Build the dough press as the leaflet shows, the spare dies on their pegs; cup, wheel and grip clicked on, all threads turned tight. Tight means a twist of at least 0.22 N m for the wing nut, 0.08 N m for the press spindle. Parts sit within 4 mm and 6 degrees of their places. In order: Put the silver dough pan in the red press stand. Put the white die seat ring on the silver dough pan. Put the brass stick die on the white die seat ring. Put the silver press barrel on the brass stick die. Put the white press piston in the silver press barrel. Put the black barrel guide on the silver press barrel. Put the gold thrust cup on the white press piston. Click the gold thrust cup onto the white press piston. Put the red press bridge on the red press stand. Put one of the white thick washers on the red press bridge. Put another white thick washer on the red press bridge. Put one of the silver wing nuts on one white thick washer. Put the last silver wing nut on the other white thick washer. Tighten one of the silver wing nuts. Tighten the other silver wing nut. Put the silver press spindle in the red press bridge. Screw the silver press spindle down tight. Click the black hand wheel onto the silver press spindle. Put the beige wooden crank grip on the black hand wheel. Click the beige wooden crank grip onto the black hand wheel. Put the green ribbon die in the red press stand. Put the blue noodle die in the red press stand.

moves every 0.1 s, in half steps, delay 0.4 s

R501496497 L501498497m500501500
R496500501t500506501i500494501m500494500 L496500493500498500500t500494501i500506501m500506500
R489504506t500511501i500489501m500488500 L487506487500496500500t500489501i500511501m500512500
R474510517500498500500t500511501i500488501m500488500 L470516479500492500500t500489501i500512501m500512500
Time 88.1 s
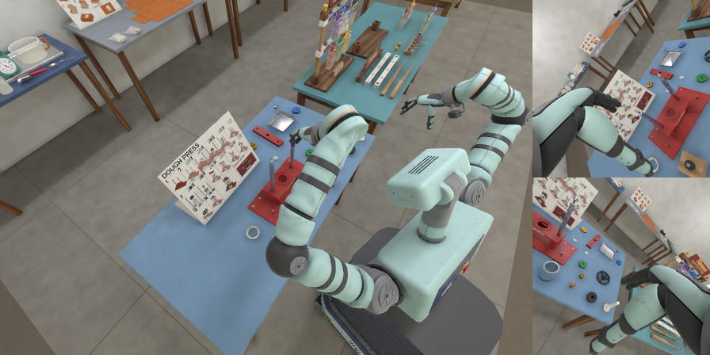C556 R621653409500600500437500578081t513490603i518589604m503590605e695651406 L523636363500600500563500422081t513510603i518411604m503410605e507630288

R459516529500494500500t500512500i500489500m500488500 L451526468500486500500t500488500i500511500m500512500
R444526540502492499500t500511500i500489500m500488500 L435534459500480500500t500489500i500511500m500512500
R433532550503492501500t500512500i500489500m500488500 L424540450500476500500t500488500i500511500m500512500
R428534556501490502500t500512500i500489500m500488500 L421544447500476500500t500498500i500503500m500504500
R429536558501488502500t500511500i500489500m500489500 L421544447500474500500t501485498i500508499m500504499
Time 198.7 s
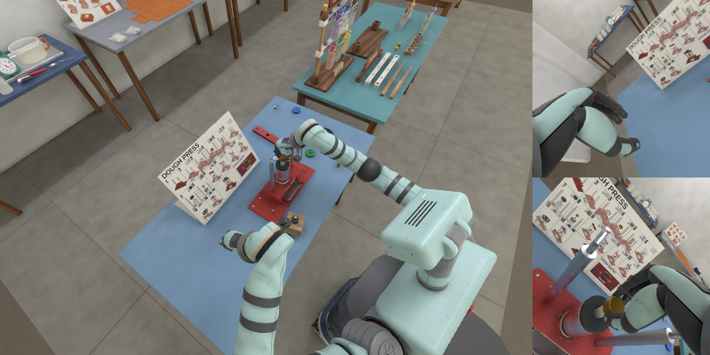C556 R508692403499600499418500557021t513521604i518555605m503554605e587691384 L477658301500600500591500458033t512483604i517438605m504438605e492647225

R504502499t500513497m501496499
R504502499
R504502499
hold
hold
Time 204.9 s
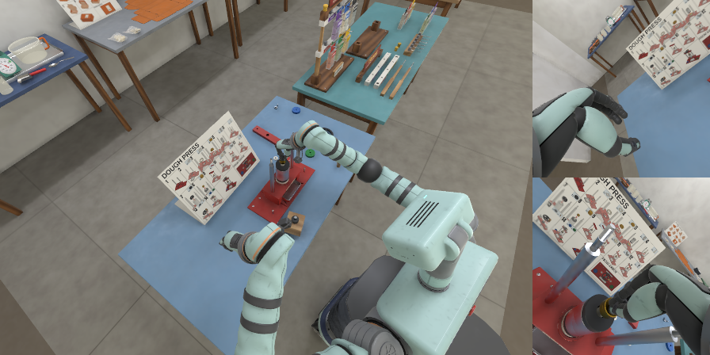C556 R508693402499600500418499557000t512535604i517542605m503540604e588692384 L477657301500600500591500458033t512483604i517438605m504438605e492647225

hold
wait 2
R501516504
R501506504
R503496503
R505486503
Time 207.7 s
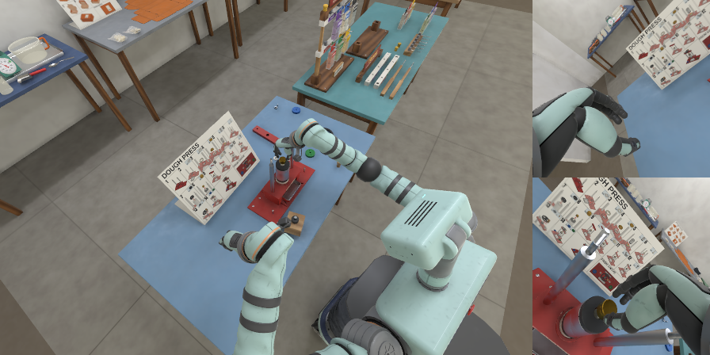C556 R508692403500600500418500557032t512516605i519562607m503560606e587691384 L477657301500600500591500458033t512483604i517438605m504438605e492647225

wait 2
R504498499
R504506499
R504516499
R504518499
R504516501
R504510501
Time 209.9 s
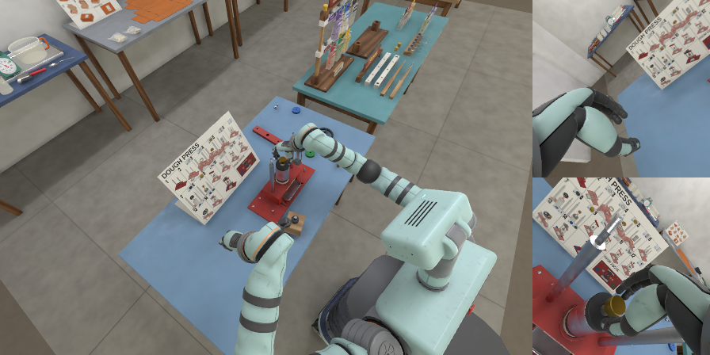C556 R508696403500600500418500557041t513513604i518566605m504566605e588694384 L477658301500600500591500458033t512483604i517438605m504438605e492647225

Ri500495500m500495500
Rt500504500i500495500m500495500
Rt500504500i500494500m500495500
Rt500502500i500498500m500500499
Rt500506499i500497499m500499499
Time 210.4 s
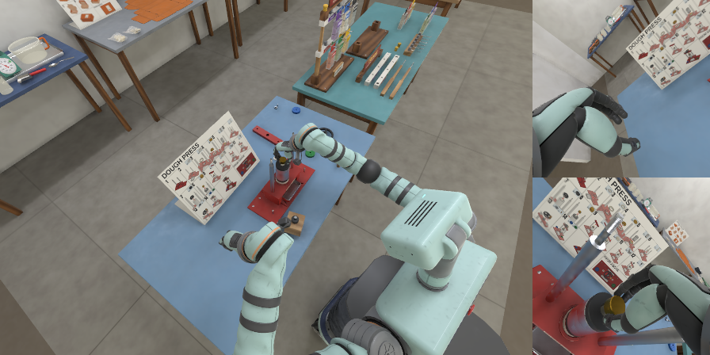C556 R508696403500600500418500557026t513519604i518558605m504558605e588694384 L477658301500600500591500458033t512483604i517438605m504438605e492647225

Rt501510498i500495498m500498499
Rt501511497i500494498m500497499
Rt501512497i500492498m500495499
Rt500507498i499494498m500496499
hold
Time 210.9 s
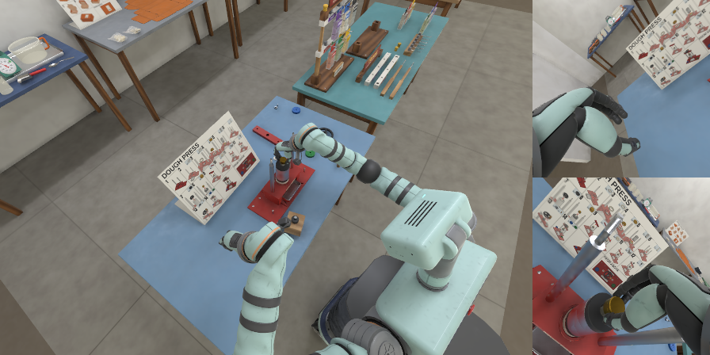C556 R508696403500600500418500557023t513520605i518556606m504556605e588694384 L477658301500600500591500458033t512483604i517438605m504438605e492647225

hold
Rt501508498i500495499m500497499
hold
hold
hold
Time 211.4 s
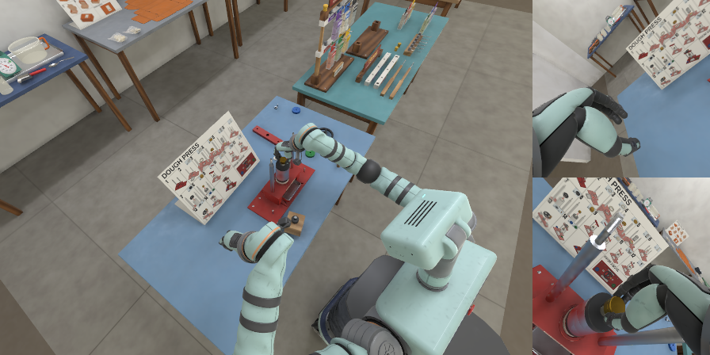C556 R508696403500600500418500557022t512521604i517555605m503555605e588694384 L477658301500600500591500458033t512483604i517438605m504438605e492647225

R504492501
R504486501
R504474499
R504464499
R504462499
R504466499t501509498i499494498
R504476499t501510498i499493498
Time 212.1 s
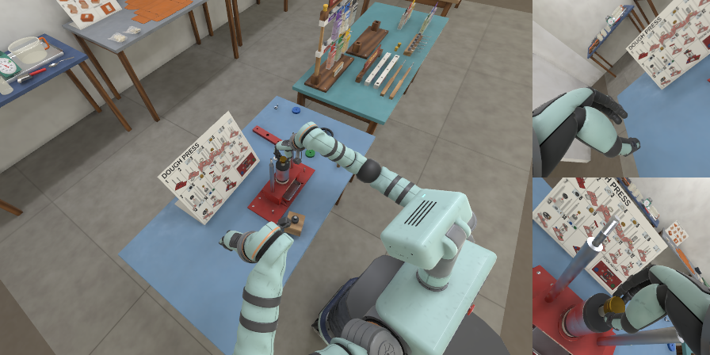C556 R508695403500600500418500557022t513521604i518555605m503555605e588694384 L477658301500600500591500458033t512483604i517438605m504438605e492647225

R504488499t501512498i500492498m500496499
hold
hold
hold
R504506499
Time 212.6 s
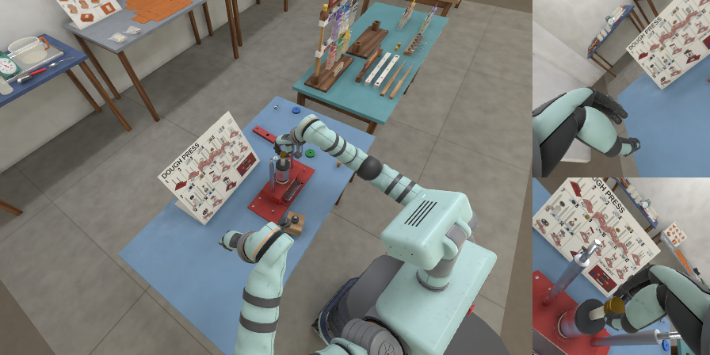C556 R508687403500600500418500557022t513521604i517555605m503555605e586687384 L477658301500600500591500458033t512483604i517438605m504438605e492647225

R504518499
R504528499
R504530499
R506524500
R506516500
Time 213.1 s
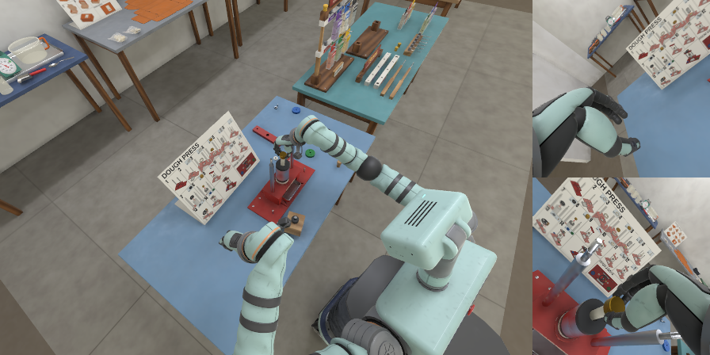C556 R508689403500600500418500557021t513521605i518555605m503555605e587688384 L477657301500600500591500458033t512483604i517438605m504438605e492647225

R504508499
R504502499
R504500499
hold
hold
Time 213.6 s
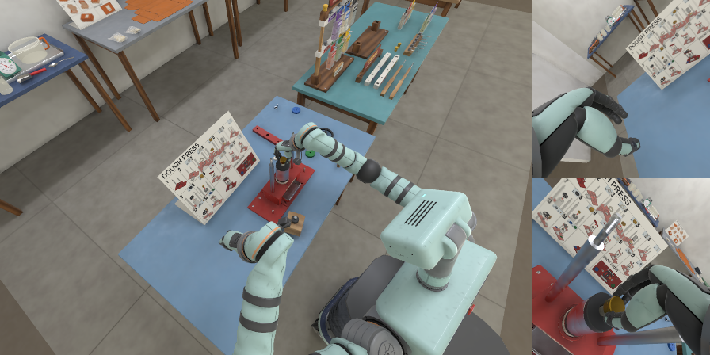C556 R508696403500600500418500557021t513521605i518555605m503555605e588694385 L477658301500600500591500458033t512483604i517438605m504438605e492647225

Rt500506499i499496499m500498499
Rt500499500i500499500m500500501
Ri500501500m500501500
Rt500499500i500502500m500502500
Rt500498500i500503500m500503500
R504496499t500497500i500503500m500503500
Rt500492500i500508500m500509500
Rt500488500i500513500m500513500
Rt500487500i500514500m500515500
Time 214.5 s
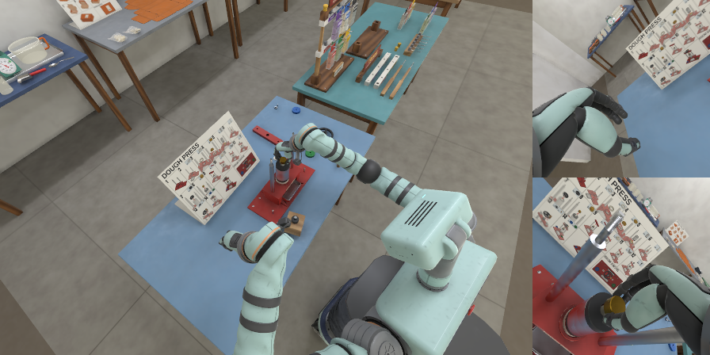C556 R508697403500600500418500557024t513520605i518557606m503556606e588695384 L477658301500600500591500458033t512483604i517438605m504438605e492647225

hold
hold
hold
Ri499501500m501501500
hold
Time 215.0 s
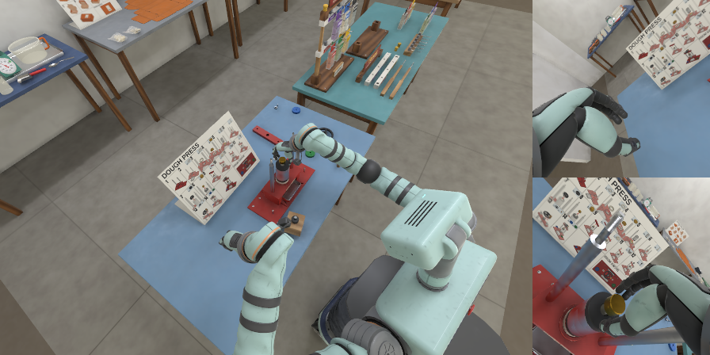C556 R508697403500600500418500557048t513509605i518570606m503569606e588694384 L477658301500600500591500458033t512483604i517438605m504438605e492647225

R504490499
R504478499
R508466497500498500500
R516458497500492500500
R539458495500484500500
R569466491500474500500
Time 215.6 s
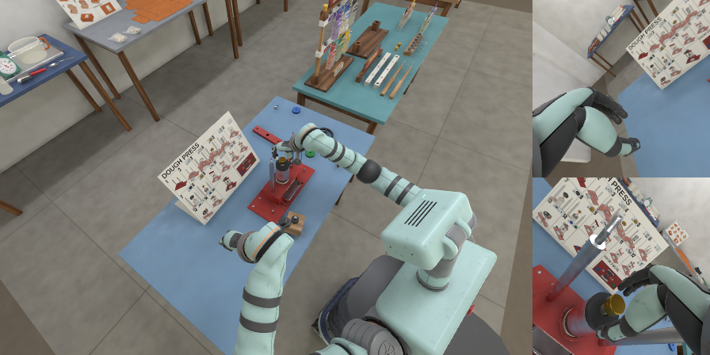C556 R508696403500600500418500557058t513504605i517575606m504575606e588694384 L477658301500600500591500458033t512483604i517438605m504438605e492647225

R592484498500468500500
R605508511500464500500
R604528522498464501500
R596544533497466499500e573558524
R584554543499468498500e561560511
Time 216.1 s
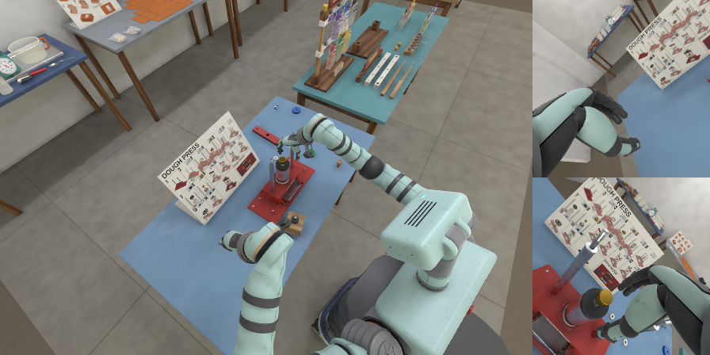C556 R516687402500600500412500547059t513503605i517575606m504575606e592692388 L476658301500600500591500458033t512483604i517438605m504438605e492647225

R578562550499470498500e554560503
R571566554499472498500e546556499
R564568558499474498500e538546493
R561568562499476498500e529540492
R558566565499478498500e520530491
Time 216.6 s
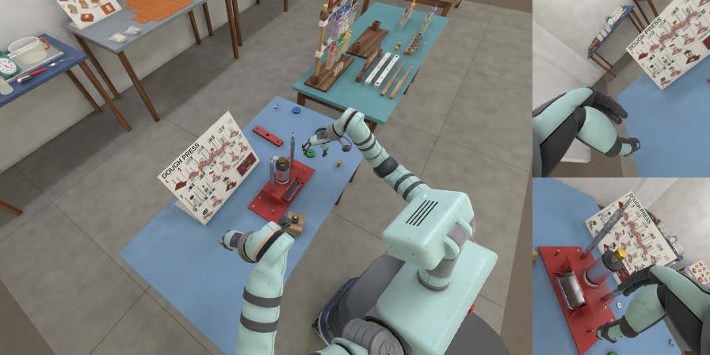C556 R542696409499600500401499516059t513503605i517575606m504575606e612706396 L477657301500600500591500458033t512483604i517438605m504438605e492647225

R556566565501480497500e513522494
R554562566502480499500e509514495
R551560563502484499500e504506499
R545550557502488499500e498498501
R536538543502490499500e494492502
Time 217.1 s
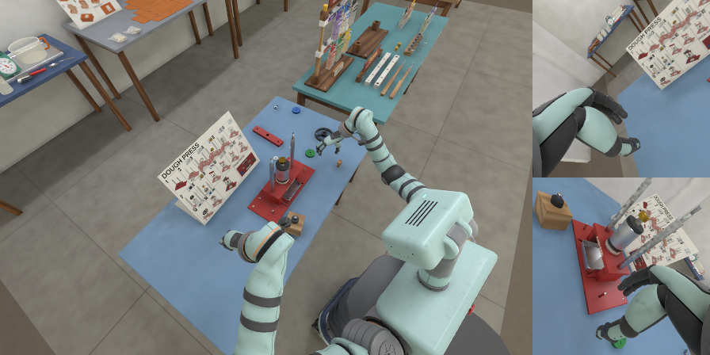C556 R560715426499600499400499491059t513503605i517575606m504575606e624719395 L477658302500600500591500458033t512483604i517438605m504438605e492647225

R524522526501494497500e494492502
R515508512
R508502504
R502498499
hold
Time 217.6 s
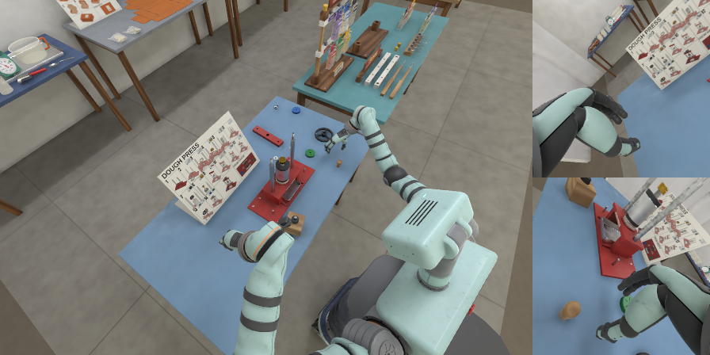C556 R572731442499600499403499476059t513503605i517575606m504575606e626721395 L477657302500600500591500458033t512483604i517438605m504438605e492647225

hold
hold
hold
R499494498
hold
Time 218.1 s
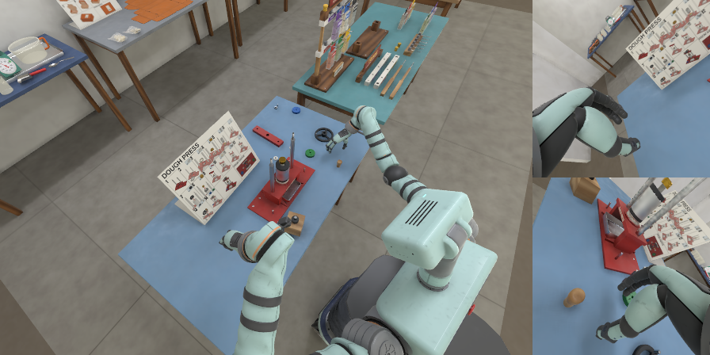C556 R574733444500600500403500476059t513503605i517575606m504575606e626720395 L477657302500600500591500458033t512483604i517438605m504438605e492647225

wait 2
B501498503
B504491510
B509482520
B513472531
B518464540
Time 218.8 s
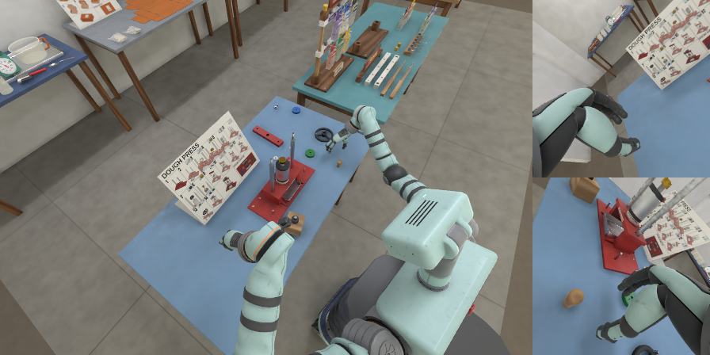C556 R574732444500600500403500476059t513503605i517575606m504575606e626720395 L477657302500600500591500458033t512483604i517438605m504438605e492647225

B522457549
R502498499 B525451556
B527447561
B529445564
B530443566
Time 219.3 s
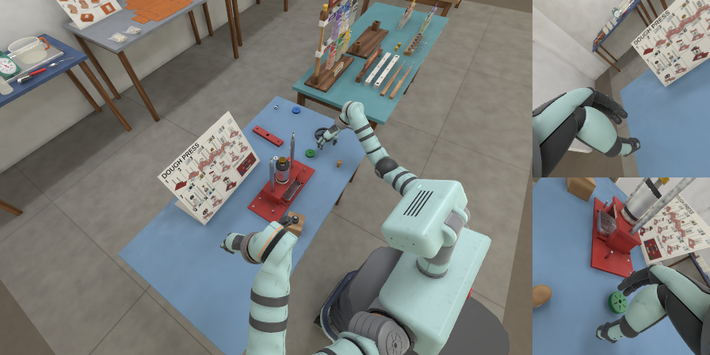C556 R562732451500600500406500467059t513503605i517575606m504575606e618720408 L478657300500600500594500467033t512483604i517438605m504438605e500647226

B531442566
B529444563
B527448560
B525453555
B522458547
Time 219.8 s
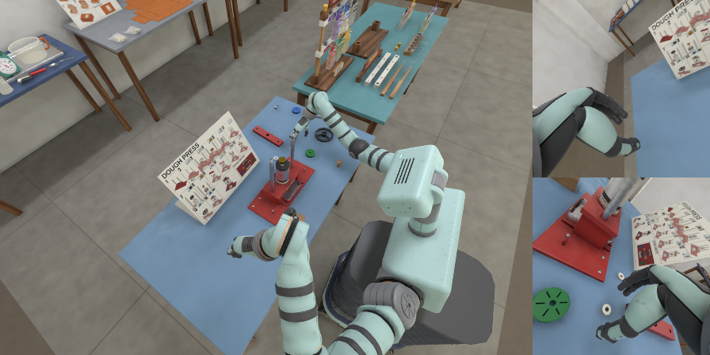C556 R528732465500600500416500445059t513503605i517575606m504575606e593720436 L483657298500600500600500491033t512483604i517438605m504438605e522647231

B517465539
B512474530
B508483520
B504492509
hold
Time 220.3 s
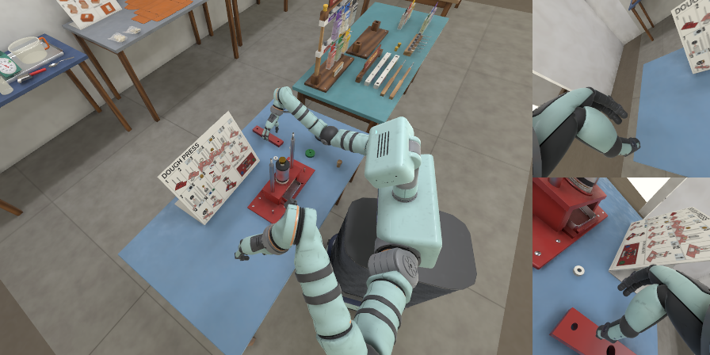C556 R494733471500600500430500428059t513503605i517575606m504575606e564720456 L487657299500600500599500513033t512483604i517438605m504438605e540647241

hold
hold
hold
R505500509
R511502520
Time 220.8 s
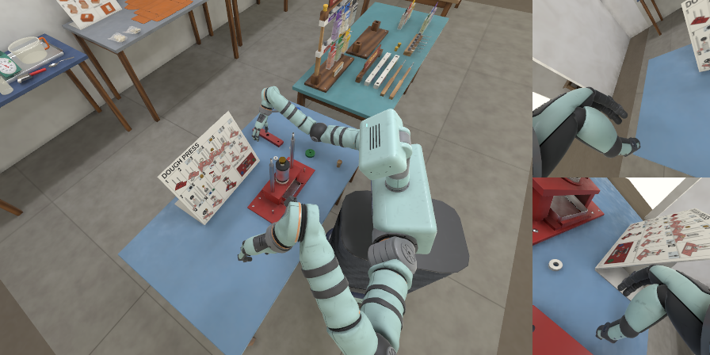C556 R484732470500600500435500424059t513503605i517575606m504575606e555720461 L488657298500600500598500519033t512483604i517438605m504438605e545647244

R520506535
R527510550
R526512552
R524514547
R517510530
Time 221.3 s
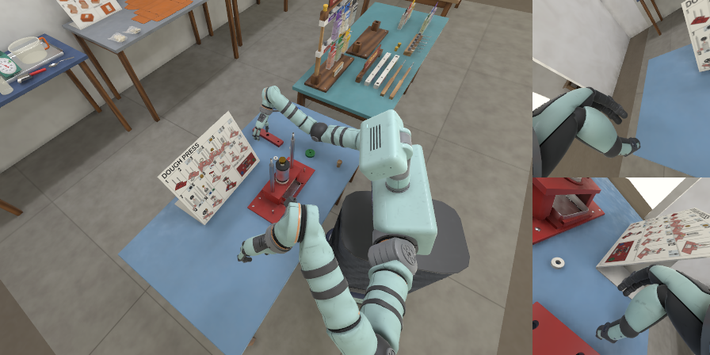C556 R485733472500600500435500424059t513503605i517575606m504575606e555720461 L488657298500600500598500519033t512483604i517438605m504438605e545647244

R509504514
R506498504
hold
hold
hold
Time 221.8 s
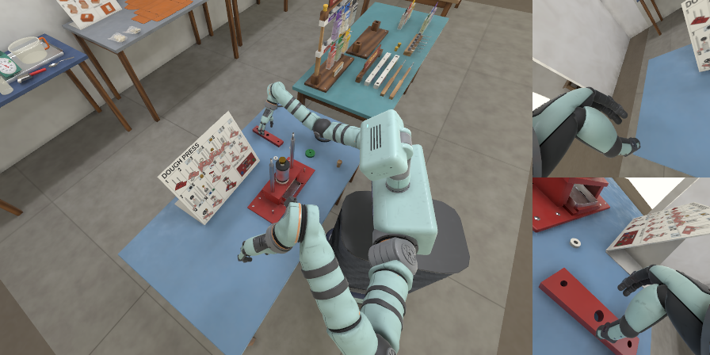C556 R491737485500600499435500424059t513503605i517575606m504575606e559718466 L488657298500600500598500519033t512483604i517438605m504438605e545647244

R501516497t500504500i500497500m500495500
R501534497
R502536499i500497500m500495500
R504530499t500503500i500497500m500495500e496516487
R503524497t500504500i500496500m500495500e496514487
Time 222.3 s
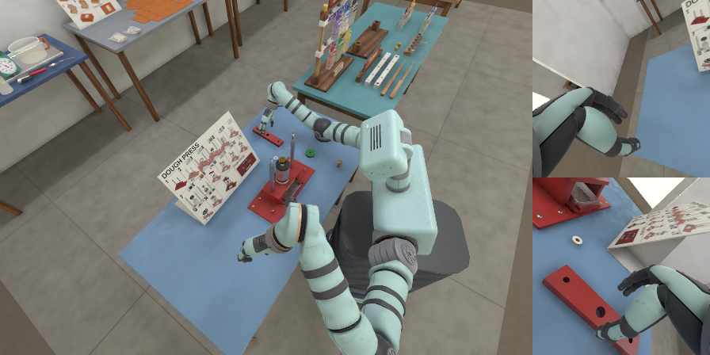C556 R491738486500600500435500424058t513504605i517575606m504575606e559718466 L488657298500600500598500519033t512483604i517438605m504438605e545647244

R501516497m500494500e497506492
R501510497t500503500i500496500m500494500e501500496
R504504499t500504500i500495500m500494500e499500496
R504500499t500504500m500499500e497500497
Rt500504500i500495500e497500497
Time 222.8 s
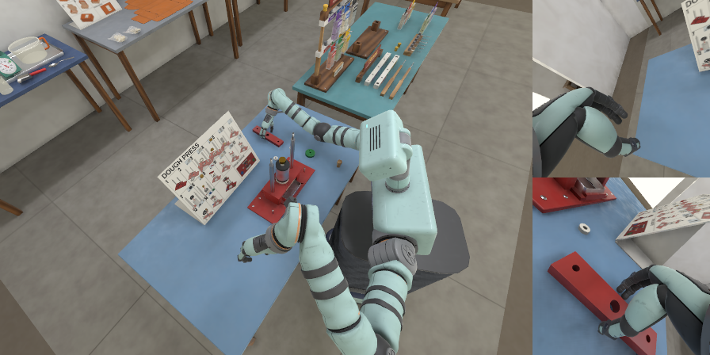C556 R491748485500600500435500424046t513509605i517569606m504566606e559723464 L488657298500600500598500519033t512483604i517438605m504438605e545647244

Rt500499500i500494500
Rt500499500i500494500
Rt500507499i500495499m500496499
Rt501522496i500489497m500492498
Rt503534490i500482494m500489496
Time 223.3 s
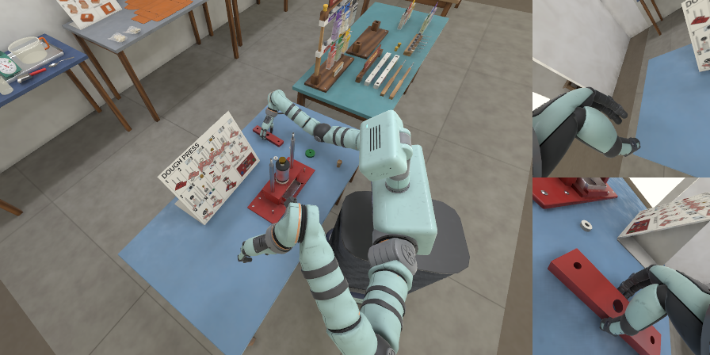C556 R491749485500600500435500424038t513513605i517563606m504563606e560723463 L488657298500600500598500519033t512483604i517438605m504438605e545647244

Rt503535488i500480493m500489496
Rt503535488i499478493m500487496
hold
R504494499
R504484499t504534488
R502476499501502502500
R503474497501504502500
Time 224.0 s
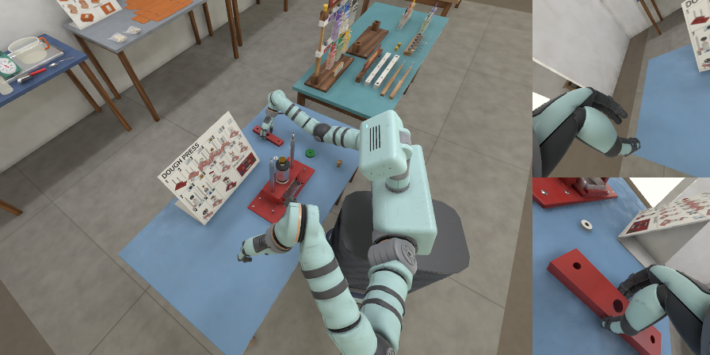C556 R491749485500600500435500424034t513515605i517561605m504561605e560724463 L488657298500600500598500519033t512483604i517438605m504438605e545647244

R504470492500508500500
R502456480500516500500
R499440466500524500500
R499424454500530500500
R498412444498534501500e499498498
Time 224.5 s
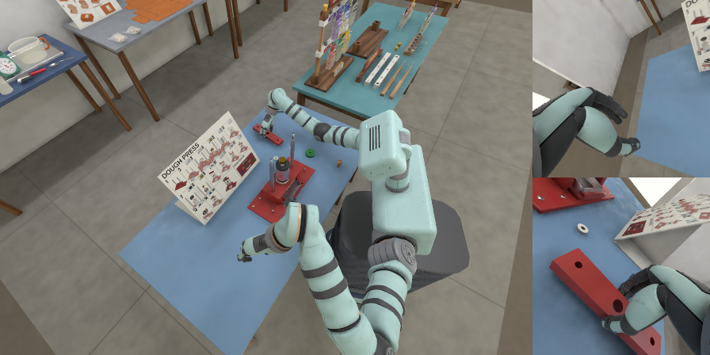C556 R491746485500600500434500425034t513515605i517561605m503561605e560723464 L488657298500600500598500519033t512483604i517438605m504438605e545647244

R498406437498536501500e493490498
R497406434500536500500
R497412434500536500500t501534488
R497412434498536501500
R497414434498536501500e477454506
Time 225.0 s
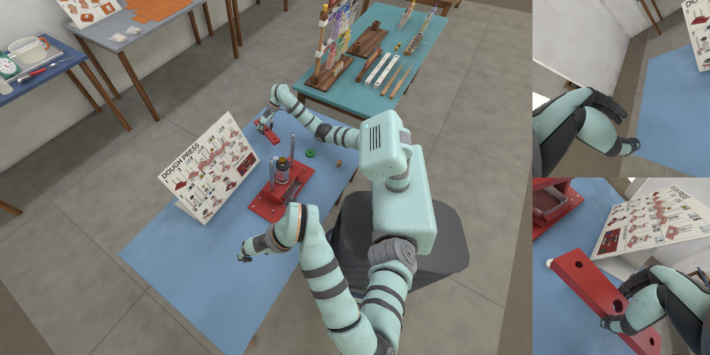C556 R490727474500600500416500446034t514515605i516561605m503561605e562725464 L488657298500600500598500519033t512483604i517438605m504438605e545647244

R497416434498538501500e472446503
R497418434498538501500e472434505
R497418434498536501500e472424503
R497418436498536501500e470414498
R497418436498538501500e469406489
